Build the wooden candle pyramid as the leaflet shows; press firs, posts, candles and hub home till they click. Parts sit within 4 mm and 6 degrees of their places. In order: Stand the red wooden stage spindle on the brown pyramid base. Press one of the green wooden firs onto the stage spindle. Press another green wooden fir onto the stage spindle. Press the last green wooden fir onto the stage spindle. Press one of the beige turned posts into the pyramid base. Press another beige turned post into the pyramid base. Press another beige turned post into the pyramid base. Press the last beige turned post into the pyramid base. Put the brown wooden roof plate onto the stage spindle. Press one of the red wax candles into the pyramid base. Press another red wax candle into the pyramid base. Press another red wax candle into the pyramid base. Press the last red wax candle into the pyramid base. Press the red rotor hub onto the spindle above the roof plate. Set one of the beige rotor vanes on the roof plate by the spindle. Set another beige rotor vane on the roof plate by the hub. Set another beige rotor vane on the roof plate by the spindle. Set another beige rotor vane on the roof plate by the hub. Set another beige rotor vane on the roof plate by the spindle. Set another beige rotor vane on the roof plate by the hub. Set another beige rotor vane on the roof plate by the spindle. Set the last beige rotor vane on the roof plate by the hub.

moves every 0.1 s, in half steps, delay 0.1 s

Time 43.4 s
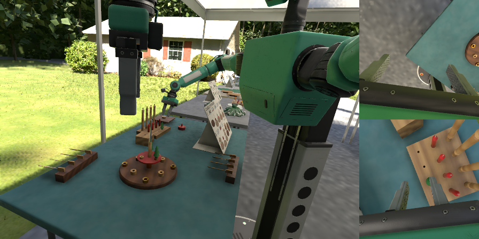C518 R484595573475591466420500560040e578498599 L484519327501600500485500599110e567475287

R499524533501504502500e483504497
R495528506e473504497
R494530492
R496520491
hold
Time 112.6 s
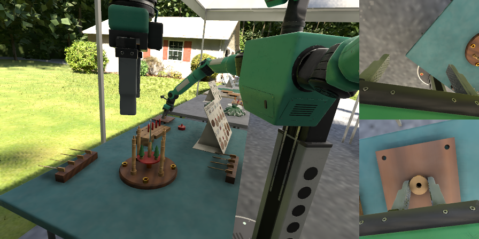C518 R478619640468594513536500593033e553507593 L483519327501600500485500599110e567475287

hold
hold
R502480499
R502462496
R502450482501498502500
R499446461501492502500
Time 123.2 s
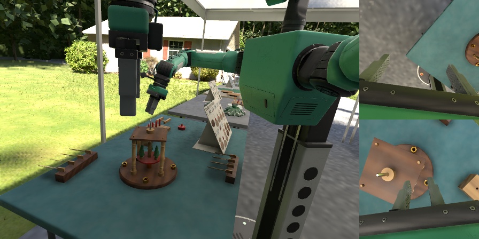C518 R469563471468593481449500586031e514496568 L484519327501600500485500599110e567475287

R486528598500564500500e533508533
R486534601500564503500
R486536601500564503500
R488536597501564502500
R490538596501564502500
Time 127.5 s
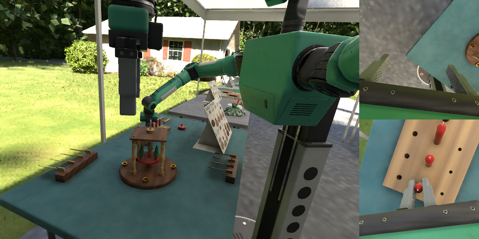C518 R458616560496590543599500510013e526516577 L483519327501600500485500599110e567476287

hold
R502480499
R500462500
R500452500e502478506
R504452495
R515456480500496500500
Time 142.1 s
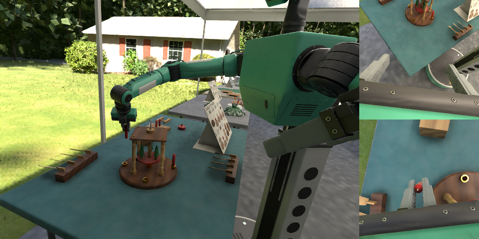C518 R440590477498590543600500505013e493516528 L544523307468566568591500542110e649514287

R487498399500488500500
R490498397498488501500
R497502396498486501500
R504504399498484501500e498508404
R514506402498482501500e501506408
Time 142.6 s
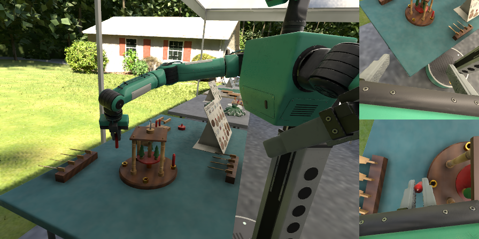C518 R437590448493590542599499517013e489518503 L544523307468566568591500542110e649514287

R525508404498480501500e505506418
R543514415498478501500
R558516427498478501500
R575518447500478500500
R590520461500478500500e504514492
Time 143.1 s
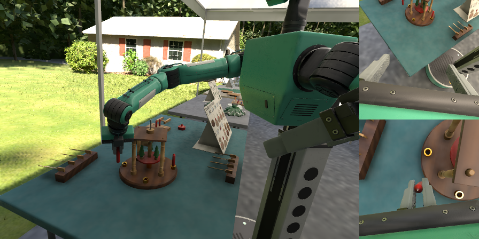C518 R447594424485591540593500536013e491520485 L544523307468566568591500542110e649514287

R597522480500480500500e503512510
R595524496499482498500e502516516
R583524507499486498500e503518518
R566526510499490498500e504518512
R537530508
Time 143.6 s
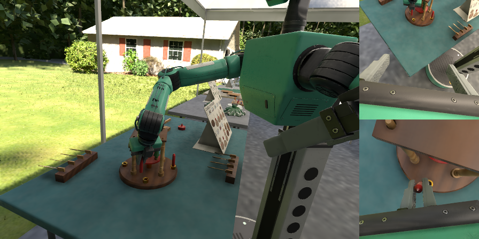C518 R471601421478591536586500551013e491524488 L544522308468566568591501542110e649514287

R515530504500498500500
R507518503
hold
R500498503
hold
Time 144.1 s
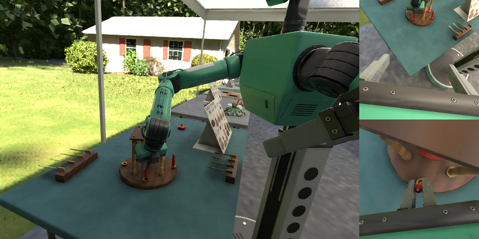C518 R474606421478591536585500553013e492527489 L544523307468566568591500542110e649514287

hold
R500504503
R500510503501500502500
R500512503
R501510502
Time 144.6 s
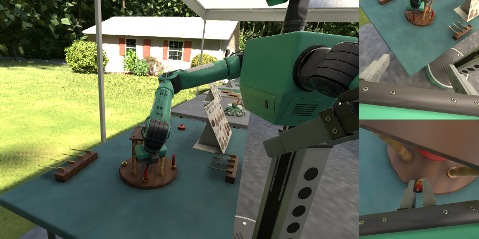C518 R474608422477590536585500553013e492528489 L544523308468566568591500542110e649514287

R502510503
R502512503
R502518503
R500518503
R500514503
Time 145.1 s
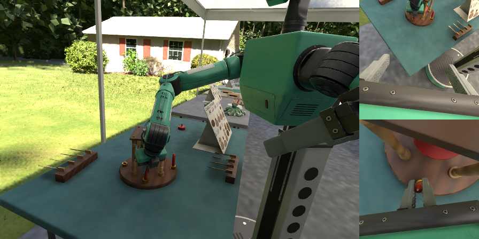C518 R474612422477590537585500553013e493530488 L544523308468566568591501542110e649514287

R499516506
hold
hold
R498510504
R498504504
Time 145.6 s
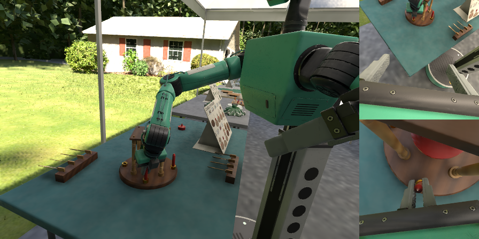C518 R474612422477590537585500553013e494531488 L544523308468566568591501542110e649513287

R500500503
R500494503
L502496503
hold
hold
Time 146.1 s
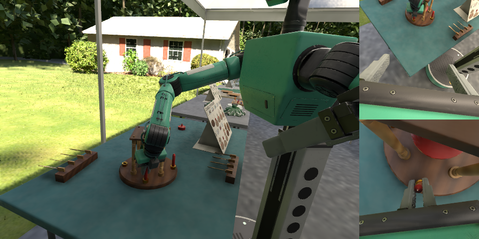C518 R474612422477590537585500553013e494531488 L544523308468566568591500542110e649514287

hold
R501496502
R501498502500500500514
Re498494494
hold
hold
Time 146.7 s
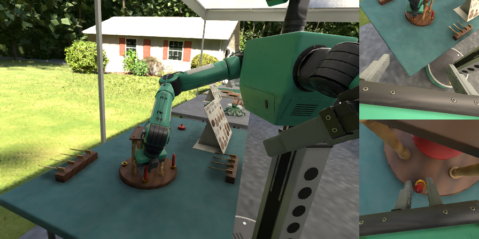C518 R473612422477590537585500553027e493530488 L544522308468566568591501542110e649514287

R503496500
R507478495
R511460487
R515446480
R517438478500498500504
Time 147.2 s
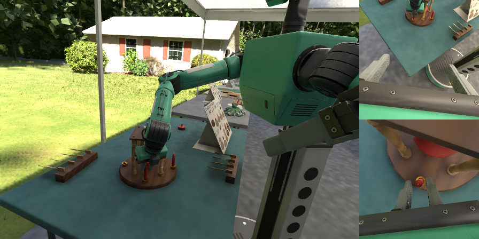C518 R475607419477590537585500553027e493528487 L544522308468566568591501542110e649514287

R516428484500490500500e490460490
R517420490500478500500e487448502
R514406502500462503500e483438522
R514400520500450500500e483430544
R512404541500444500500
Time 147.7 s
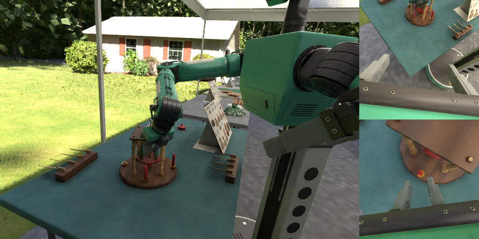C518 R479585416469590530572501570031e490516488 L544523307468566568591500542110e649514287

R511414556500442500500
R508428573500442500500
R504438585500444500500e509442616
R503454594500448500500e521450623
R504464598503450500500
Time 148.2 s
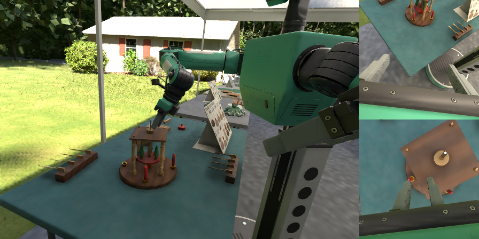C518 R481564434458590510526501597031e488499514 L544522308468566568591501542110e649514287

R502474602503454500500
R500482603500458500500
R498490604500460500500
R497496606500462500500e587492632
R497502606500464500500e597494622
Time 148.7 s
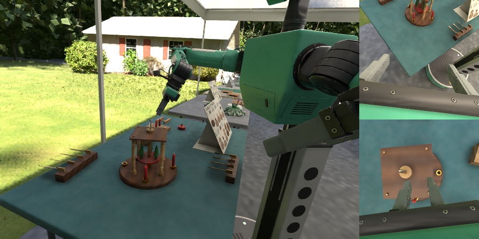C518 R481559461458590493484500599031e502493552 L544522308468566568591500542110e649513287

R495504604502466499500
R495508607502466499500
R494512605500468500500
R494514605500468500500
R494516605501468502500
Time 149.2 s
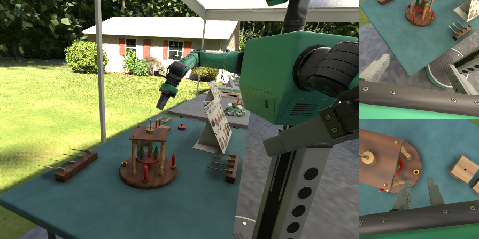C518 R479562490463590479453501589031e531494583 L544522308468566568591501542110e649513287

R493520603501468502500
R493522603500468500500
R492524602502470499500
R490524603503470500500
R490526603501468502500
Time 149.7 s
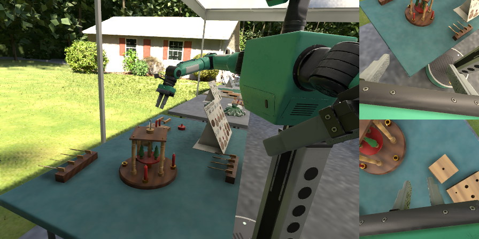C518 R477568518470591470430501571031e557498595 L544522308468566568591501542110e649513287

R492528602500468500500
R490530600500468500500
R489532599501468502500
R489532599501468502500
R489534599500468500500
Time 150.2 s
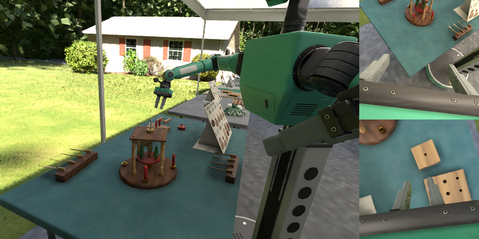C518 R474576545480590462412500548031e567499598 L544522308468566568591501542110e649513287

R489536599500466500500
R489538599503464500500
R488540597503464500500e455500488 Le499500498
R486542594501464502500e442500485
R485540592501462502500
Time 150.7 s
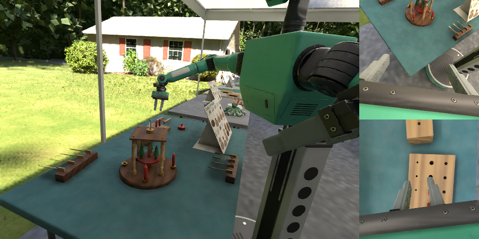C518 R470587572493590458401501517031e560500596 L544522308468566568591501542110e649513287

R489546581500462500500
R492546555500470500500
R497544527503480500500
R501540502503490500500
R504534488
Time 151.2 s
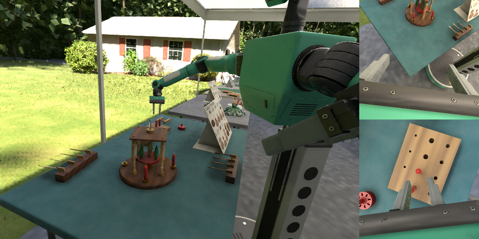C518 R468599588505590458400501490031e544503590 L543522308468567568591501542110e649514287

R503520490
R502506496
hold
hold
R504510492
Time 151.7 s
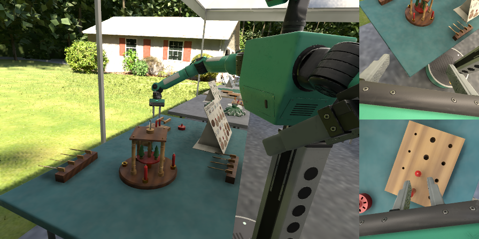C518 R468603586505591458401500490031e542505589 L544522308468567568591501542110e649514287

R506524484501500502500
R506534481
R504536482e483506490
R504536482e480510490
R503530483
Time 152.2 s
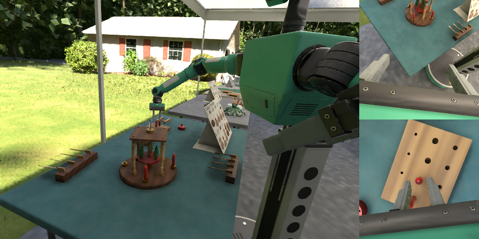C518 R469610582504591458401500490031e540507587 L544522308468567568591501542110e649513287

R504526488
R503518490
R502510496
hold
hold
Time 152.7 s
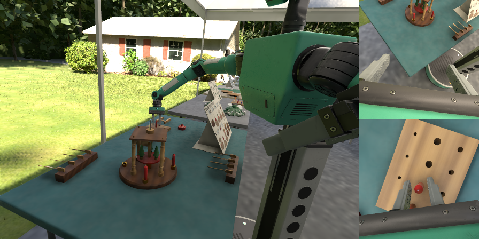C518 R469616579504591459401500490031e538510586 L544522308468567568591501542110e649514287

R503498500500498500469
hold
R502498499
hold
hold
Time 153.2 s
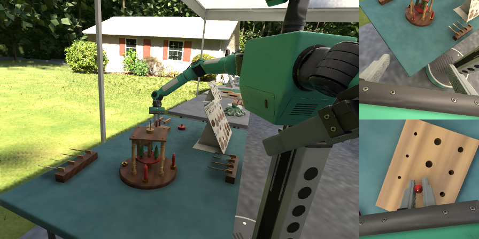C518 R469616579505591459401500489013e538510586 L544522308468566568591501542110e649514287

hold
R503480500
R503464500
R501454502
R502456496
R498460480
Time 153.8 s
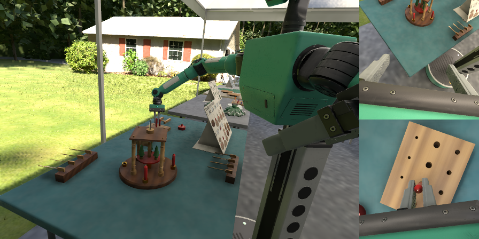C518 R469610579504591459401500489013e541507588 L544522308468566568591501542110e649514287

R493468456500498500500
R489472429500494500500e493482497
R486476412500492500500
R484478401500490500500
R484482398498488501500
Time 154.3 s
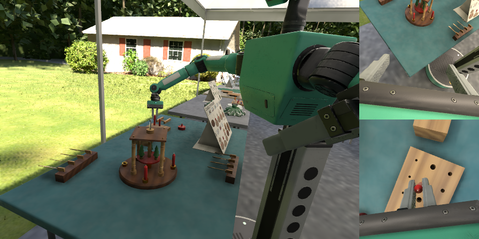C518 R466602565506591459401500486013e541503588 L544522308468567568591501542110e649514287

R482482400498488501500e460494479
R481484401500488500500e454492474
R480484399500488500500e448494468
R480486399500486500500
R479486402498484501500
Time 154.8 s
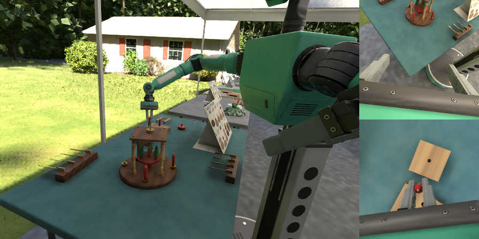C518 R461598537510591460403500475013e531501582 L544522308468567568591500542110e649514287

R479488402498482501500
R479488402500480500500e438500448
R478490403500478500500e435498440
R478490403500474500500e436502435
R476492401498470501500e436506428
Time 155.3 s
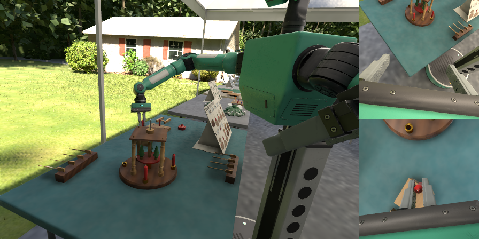C518 R454595510517591462409500458013e516501570 L544522308468566568591501542110e649514287

R478496403498464501500e434512417
R480500403500460500500e439512411
R484502401500456500500e439518401
R488504403498454501500e444520397
R492510403498452501500e453522393
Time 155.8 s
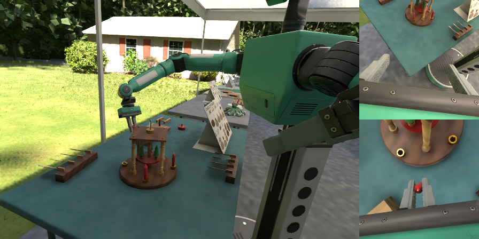C518 R448595483530591470429500429013e499504547 L544522308468566568591501542110e649513287

R496512405500454500500e461524390
R501516406500456500500e466530387
R505520408500458500500e475532390
R505520420498466501500e485526403
R506524439498478501500e493524421
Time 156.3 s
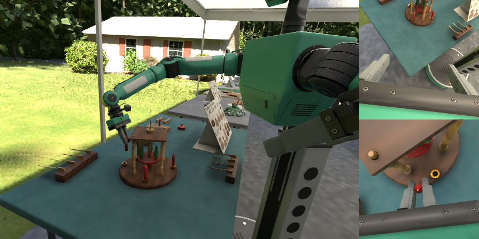C518 R446599457540590485466500406013e490510518 L544523308468566568591501542110e649514287

R507530468498488501500
R503530490
R501520502
hold
hold
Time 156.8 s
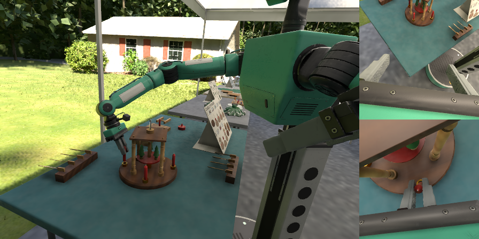C518 R447606448541590489477499403013e489516507 L544522308468566568591500542110e649513287

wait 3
R502498503
hold
R502496503
hold
hold
R503506500503500500500
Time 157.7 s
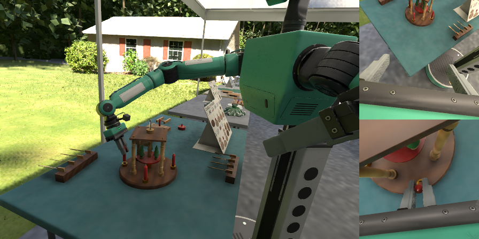C518 R447606448541590489477499403013e489516507 L544522308468566568591500542110e649513287

R504512499
R504512499
R501510502
R502510503
R502512503
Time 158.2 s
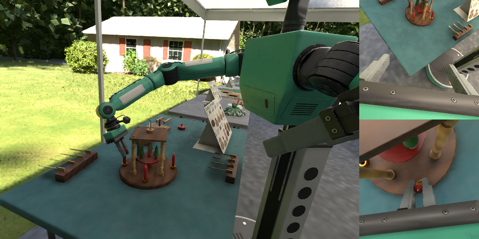C518 R447608448541591491477501403013e489518505 L544522308468566568591500542110e649513287

R501514502501500502500
R501514502
R504516502
R504514502
R504516502
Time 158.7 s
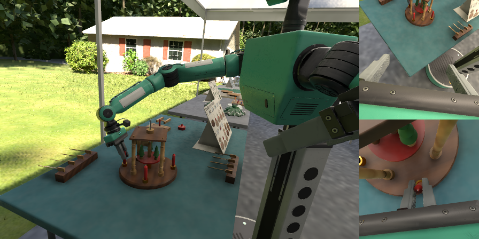C518 R447612448541591491477501403013e490520504 L544522308468566568591501542110e649513287

R504514502
R504508502
R502504503
R502498503
R502494503
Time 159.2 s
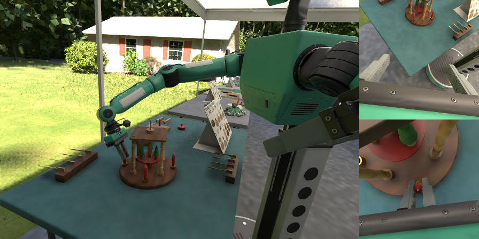C518 R447612448541591491477501403013e490520504 L544523308468566568591500542110e649513287

R502492503
hold
hold
R501494502
R501498502500500500514
